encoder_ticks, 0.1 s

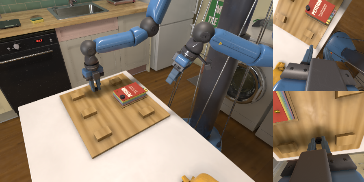R joints 7 18 71 0 -88 -98, 543 -270 44, 1 0 -100, 100 1 1, 22. L joints -40 -23 135 0 -89 -33, 301 30 174, 30 -26 -92, -92 -33 -21, 37. Torso joints 781. Base. Camera 789 473 612, -44 -65 -62, -82 57 -1
2124,2253,2852,2048,1044,939,22,1596,1785,3581,2053,1041,1676,37,781,0,0,2048

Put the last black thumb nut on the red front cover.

2108,2232,2951,2048,958,810,0,1596,1784,3582,2053,1041,1676,37,781,0,0,2048
